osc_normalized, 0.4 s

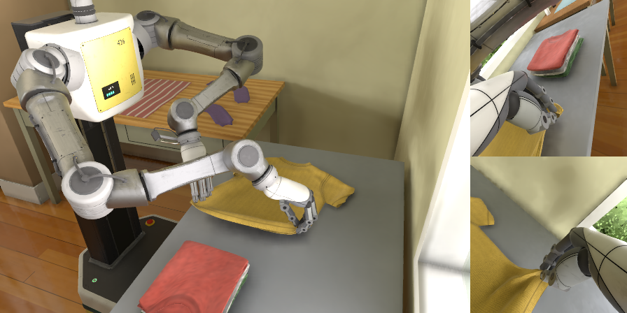R 785 -169 81, 11 2 -99, 97 20 11, 0, tips 18 46 133, 25 59 135, 6 58 135, -11 54 131. L 490 -168 80, 1 0 -100, -74 68 -1, 0, tips 18 -48 132, 25 -61 135, 7 -60 134, -11 -56 132. Base. Camera 964 -834 700, -39 76 -53, 90 43 -5

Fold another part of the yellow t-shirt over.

[0.007, -0.162, -0.172, -0.020, 0.125, -0.129, 1.00, 0.000, 0.000, 0.000, 0.000, 0.000, 0.000, 0.000, 0.000, 0.000, 0.000, 0.000, 0.000, -0.004, -0.159, -0.169, 0.012, 0.015, 0.128, 1.00, 0.000, 0.000, 0.000, 0.000, 0.000, 0.000, 0.000, 0.000, 0.000, 0.000, 0.000, 0.000, 0.000, 0.000, 0.000]
